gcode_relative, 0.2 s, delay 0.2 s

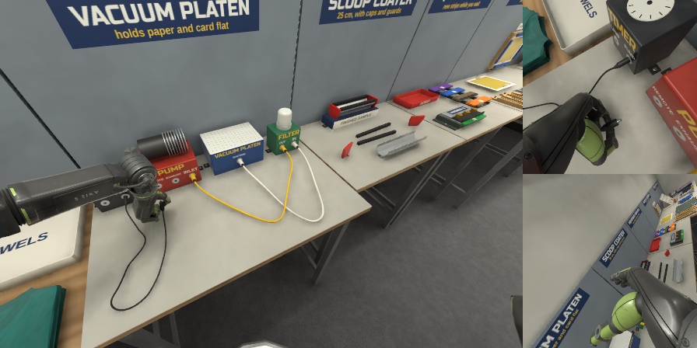R 498 -209 1430, 80 56 -19, 57 -82 -3, 96, tips 15 -12 123, 21 106 124, 4 106 125, -13 107 122, -28 104 102. L 553 247 853, 37 -39 -85, 29 -82 50, 0, tips 18 -36 105, 19 -57 107, 7 -45 63, -10 -43 56, -22 -42 51. Base. Camera 105 -11 1402, 71 -9 -69, -13 -99 0

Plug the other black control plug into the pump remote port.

T2 G91 G1 X18.9 Y6.6 Z-2.1 A0.0 B0.0 C0.0 S0.3
